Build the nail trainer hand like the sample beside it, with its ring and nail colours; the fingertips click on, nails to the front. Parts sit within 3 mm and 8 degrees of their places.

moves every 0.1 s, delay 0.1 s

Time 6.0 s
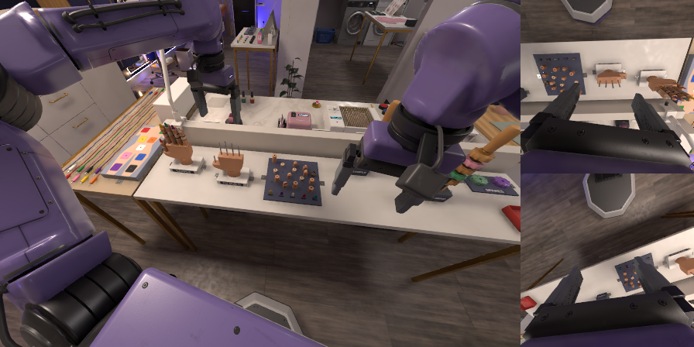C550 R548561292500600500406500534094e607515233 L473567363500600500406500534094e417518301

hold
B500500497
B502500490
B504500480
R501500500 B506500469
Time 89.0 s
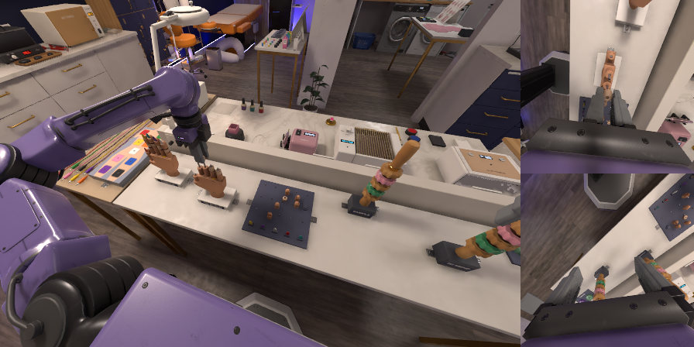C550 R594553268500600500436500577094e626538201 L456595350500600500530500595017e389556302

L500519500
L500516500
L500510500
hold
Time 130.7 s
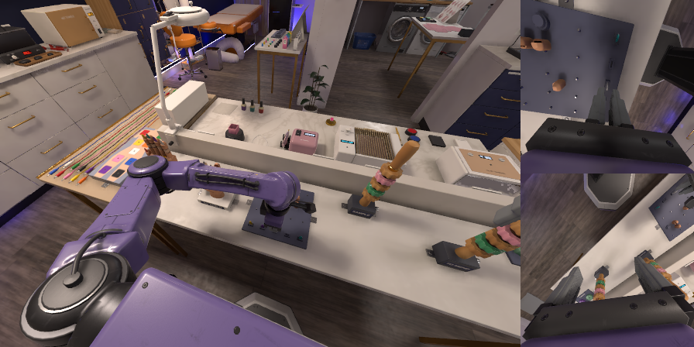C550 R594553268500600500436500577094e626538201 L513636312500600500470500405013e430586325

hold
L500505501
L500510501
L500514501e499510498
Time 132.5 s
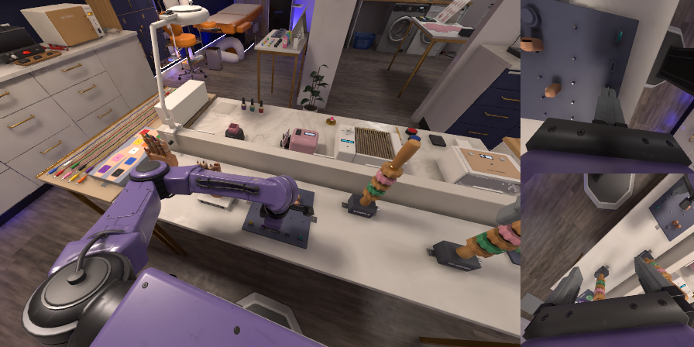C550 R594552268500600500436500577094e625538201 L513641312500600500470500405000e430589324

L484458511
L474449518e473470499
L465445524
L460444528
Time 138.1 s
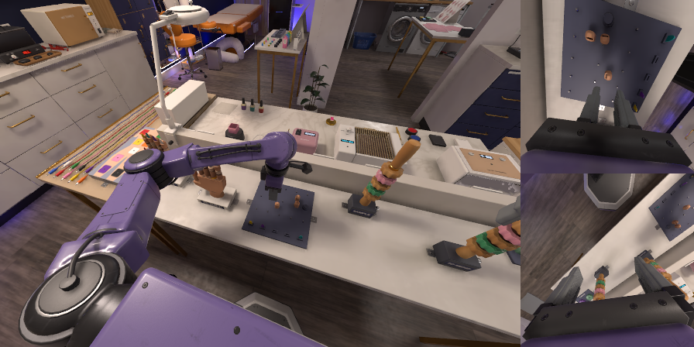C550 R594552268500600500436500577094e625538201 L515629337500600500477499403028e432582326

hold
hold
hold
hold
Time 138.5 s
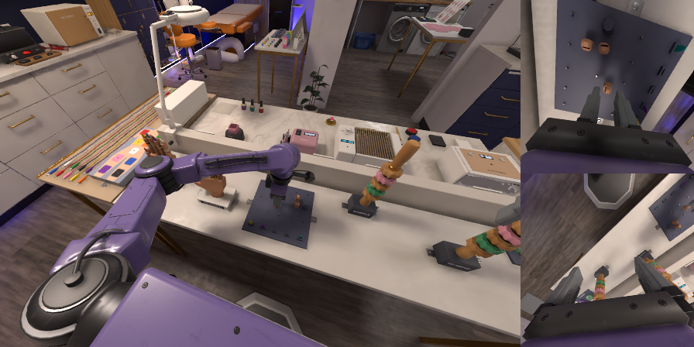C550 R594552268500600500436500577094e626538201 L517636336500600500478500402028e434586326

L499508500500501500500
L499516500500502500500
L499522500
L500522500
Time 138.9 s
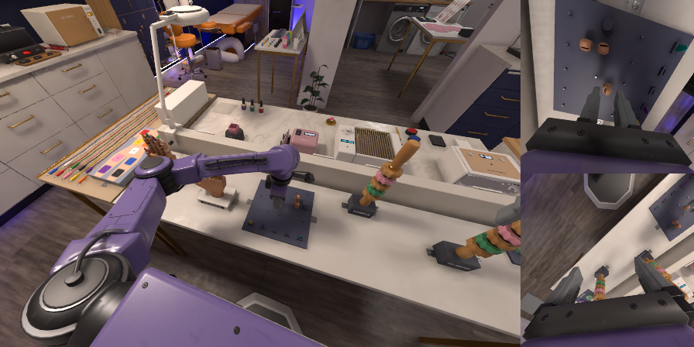C550 R594553268500600500436500577094e626538201 L517637336500600500477500403028e434587325

L500517500
L500512500e501509497
hold
hold
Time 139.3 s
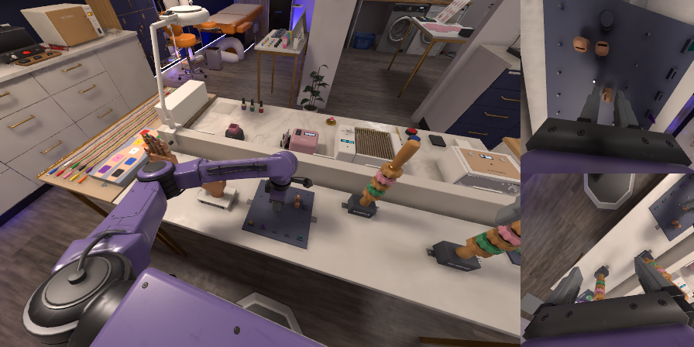C550 R594553268500600500436500577094e626538201 L517643336500600500476500403028e434590324

hold
L500500500500500500473
hold
hold
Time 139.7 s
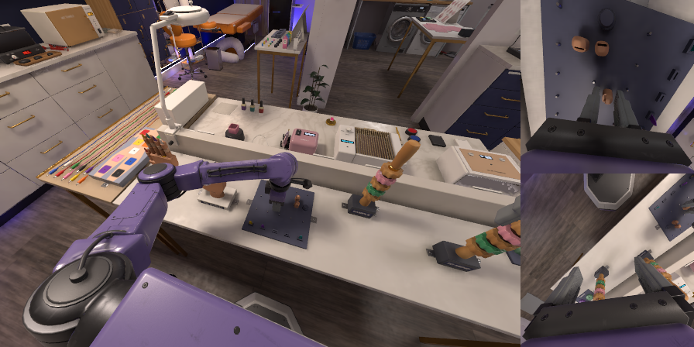C550 R594553268500600500436500577094e626538201 L517644336500600500476500403017e434591324

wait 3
L499486500
L497471500500498500500
L492455502500488500500e493472507
L485448503500477500500e487467506
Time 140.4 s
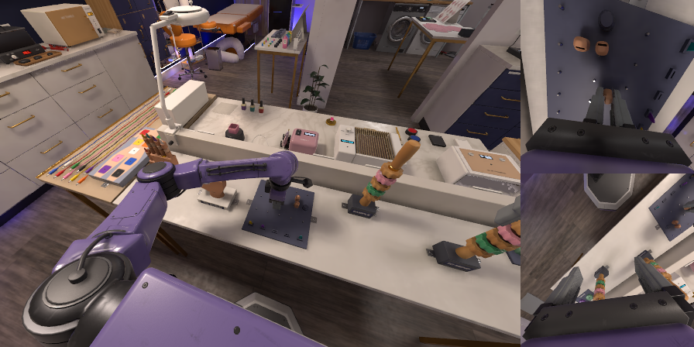C550 R594553268500600500436500577094e626538201 L517641336500600500477500403017e434590325

L482449504500466500500e483466504
L480454504500460500500
L479460504499456501500
L478464504499454501500
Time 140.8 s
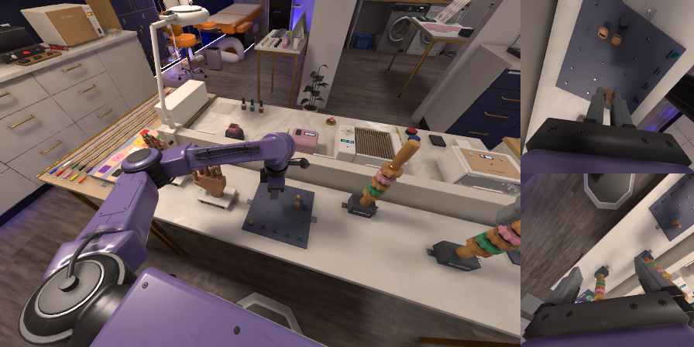C550 R594552268500600500436500577094e626538201 L512625338501600501506501400017e429579326

L477466504499453501500e480468497
L477467505500453500500e479472494
L476468505500453500500e478473492
L475468505500453500500e479473491
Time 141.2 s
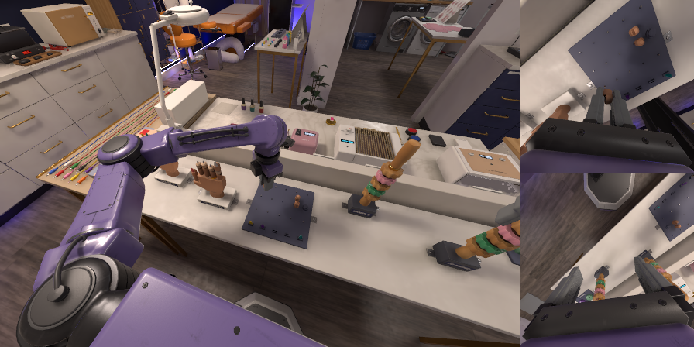C550 R594552268500600500436500577094e626538201 L505614339500600500554500416017e423569325

L474469505499453500500e480474490
L473469505499454500500
L473470506499454500500
L472471506500453501500
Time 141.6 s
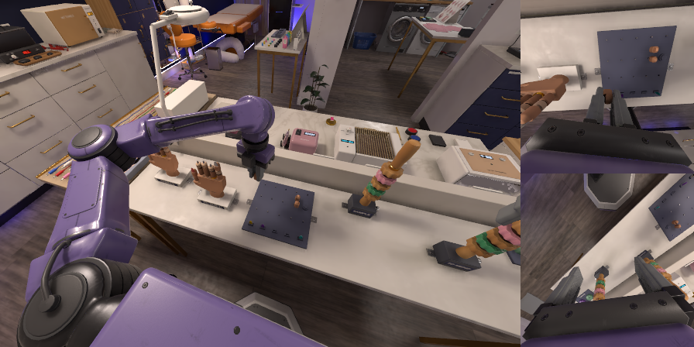C550 R594552268500600500436500577094e626538201 L497604341501600500588499453017e416560322

L471472506500453501500
L470473506500453501500e479482484
L469474506500453500500e480486484
L468475507500454500500
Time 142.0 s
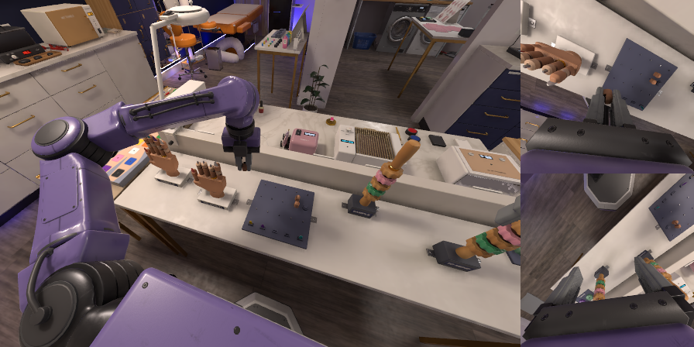C550 R594553268500600500436500577094e626538201 L488595342500600500600500502017e409553317

L467477507500453500500
L466479507499454500500
L465483507499453500500
L463489508499454500500
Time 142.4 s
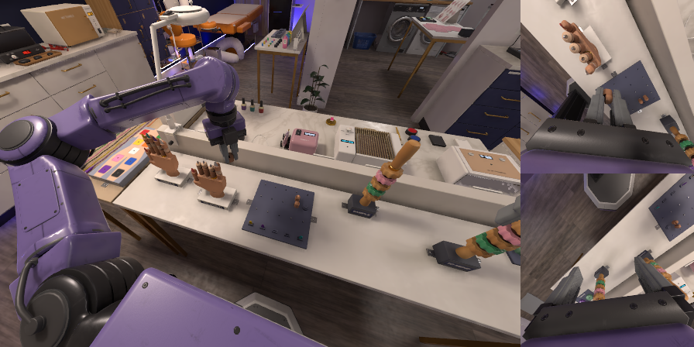C550 R594553268500600500436500577094e626538201 L478588345501600500586499551017e402549312

L462500508500454501500
L464513507500456501500e479512484
L472526506500464501500
L482534504500475500500
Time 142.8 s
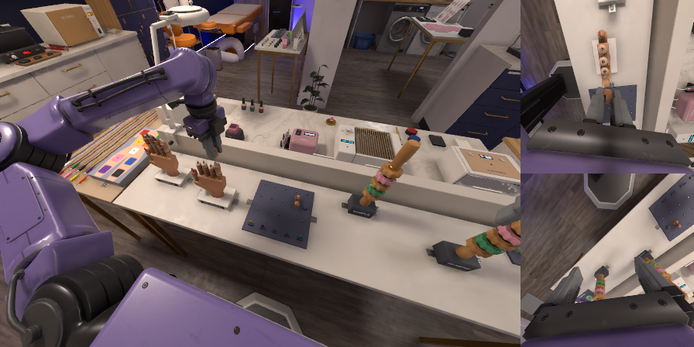C550 R594553268500600500436500577094e626538201 L467587347501600500551500586017e395549306

L491528502500486500500
hold
hold
hold
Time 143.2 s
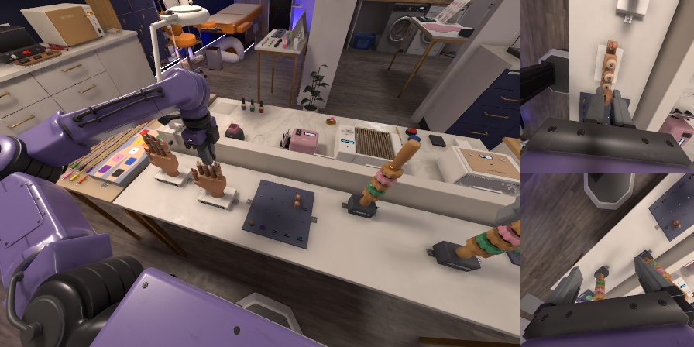C550 R594553268500600500436500577094e626538201 L462595348500600500531500595017e392554304

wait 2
L499501500
L499503500
L499506500
L500509500
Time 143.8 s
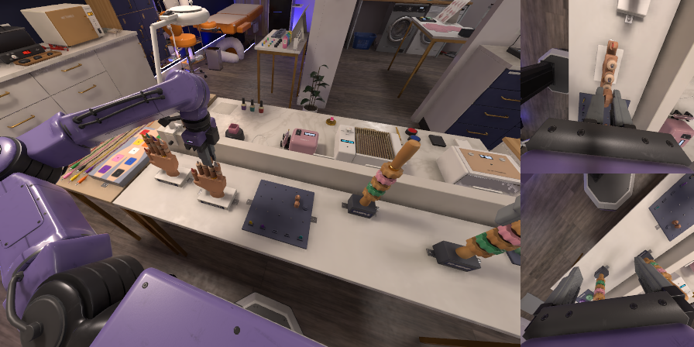C550 R594553268500600500436500577094e626538201 L462596348500600500530500595017e392554303

L500510500
L500510500
L500510500
L500511500
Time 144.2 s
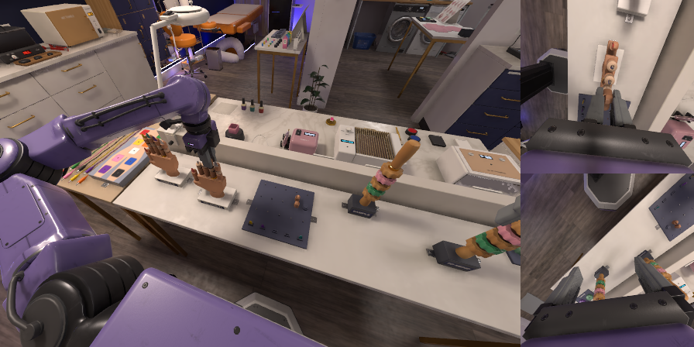C550 R594553268500600500436500577094e626538202 L462598348500600501530499595017e391555304

L500512500
L500512500
hold
hold
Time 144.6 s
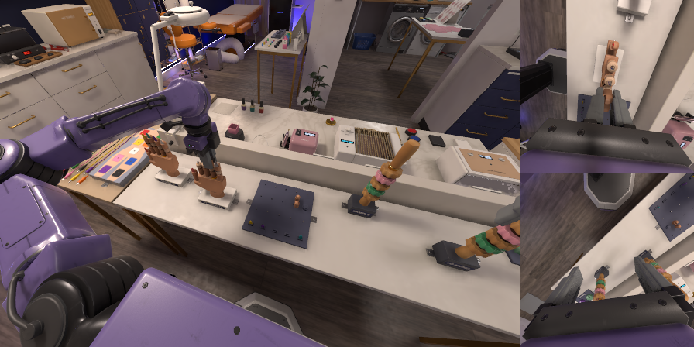C550 R594553268500600500436500577094e626538202 L462599349500600501530499595017e391555304

L499505500
L499499500
L499498500
hold
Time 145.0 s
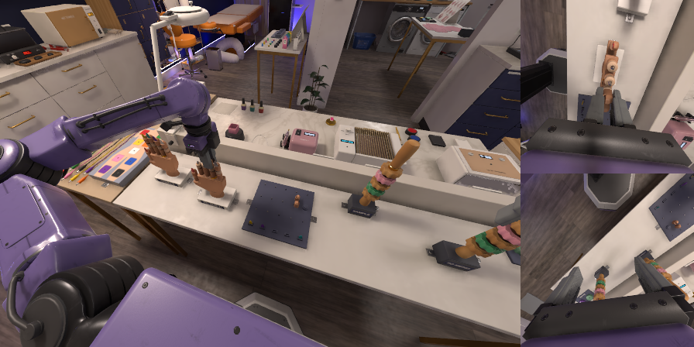C550 R594553268500600500436500577094e626538202 L462599348500600500530499595017e391555303

hold
hold
hold
L500500500500500500500
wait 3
L500500500500500500510
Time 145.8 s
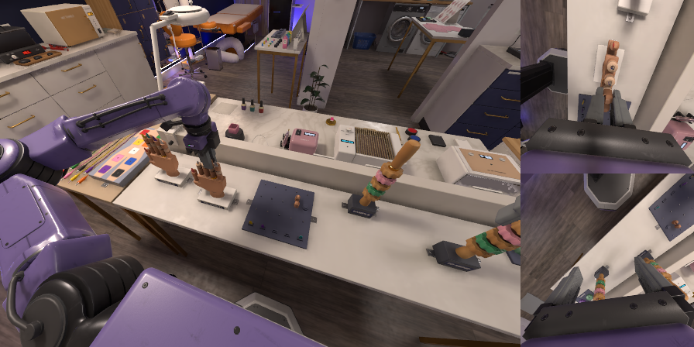C550 R594552268500600500436500577094e626538201 L462599348501600500530500595017e391555303

hold
L500499500
L500489500
L500476499
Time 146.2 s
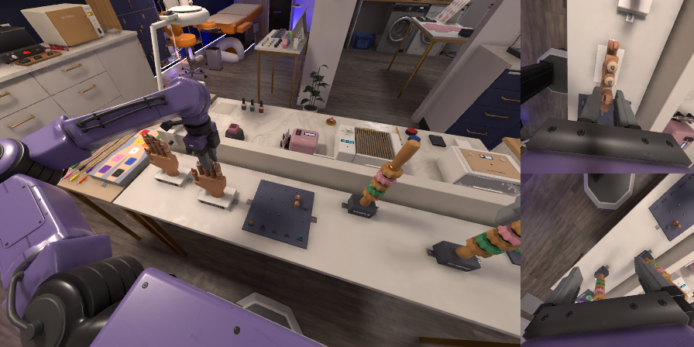C550 R594553268500600500436500577094e626538201 L462599348501600500530500595027e391555303

L505466495
L512464490
L525478481
L536497472500500501486
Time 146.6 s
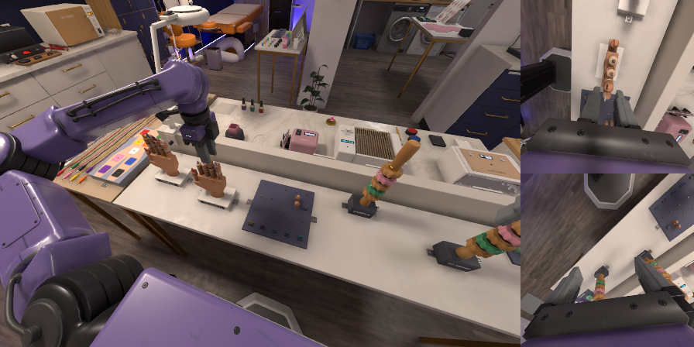C550 R594553268500600500436500577094e626538201 L464589347501600500530500595027e392551304

L543517466
L545530465e519497517
L544539465
L543544466
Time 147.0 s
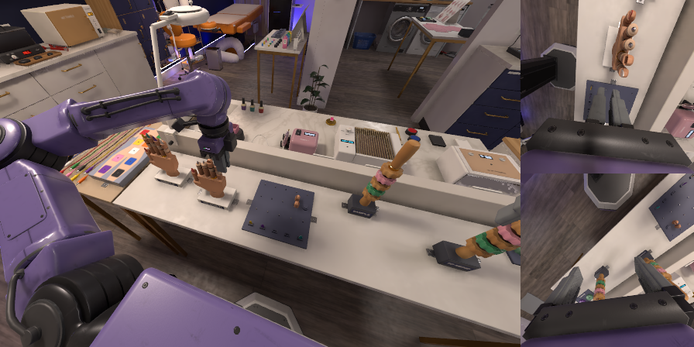C550 R594553268500600500436500577094e626538202 L476594337499600500530500595013e397547307

L542547467
L540549468
L539551470e532510524
L537553471
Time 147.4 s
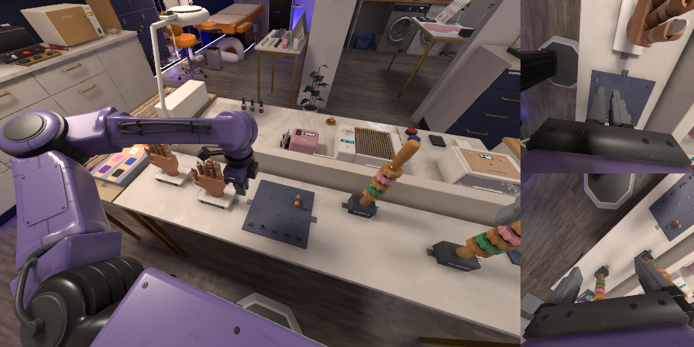C550 R594553268500600500436500577094e626538201 L490608326499600500530500595013e406548314

L535555472
L533556474
L527553479e533519518
L520547485e525521514
